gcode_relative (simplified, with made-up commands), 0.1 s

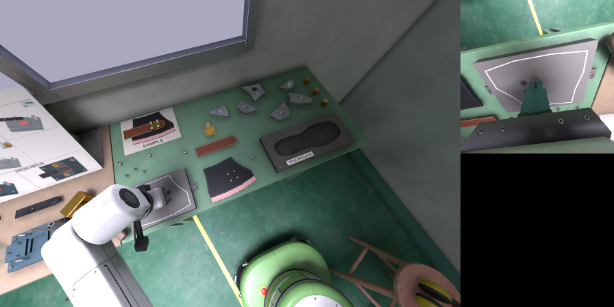R 633 363 41, 21 0 -98, 0 100 0, 3. Base. Head -22 67. Camera 496 173 553, 36 -15 -92, -38 -93 0

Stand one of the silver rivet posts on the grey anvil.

G91 G1 X-0.1 Y-0.1 Z-1.1 A0.0 B0.0 C0.0 S0.3
